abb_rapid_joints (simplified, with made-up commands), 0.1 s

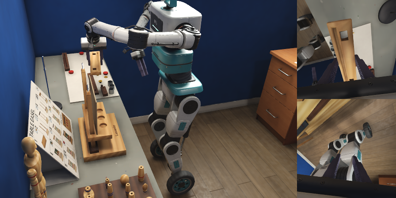R joints -55 75 6 134 -98 55 -117, 133 -235 793, -21 49 -85, -62 -74 -27, 42. L joints 102 20 -98 82 -66 71 -39, 493 -13 1025, -4 -34 -94, 99 -13 0, 55. Torso joints 396. Base. Camera 661 1472 1728, -26 -80 -54, -95 30 3
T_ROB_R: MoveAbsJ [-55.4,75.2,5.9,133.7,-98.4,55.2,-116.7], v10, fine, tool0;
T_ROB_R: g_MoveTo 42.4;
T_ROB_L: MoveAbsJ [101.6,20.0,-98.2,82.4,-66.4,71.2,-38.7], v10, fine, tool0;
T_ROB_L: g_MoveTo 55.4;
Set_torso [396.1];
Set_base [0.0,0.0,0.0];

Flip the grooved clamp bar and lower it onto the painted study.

T_ROB_R: MoveAbsJ [-53.1,68.1,13.3,130.5,-87.2,61.7,-129.6], v300, fine, tool0;
T_ROB_L: MoveAbsJ [101.6,20.1,-98.2,82.5,-66.4,71.1,-38.7], v10, fine, tool0;
T_ROB_L: g_MoveTo 45.5;
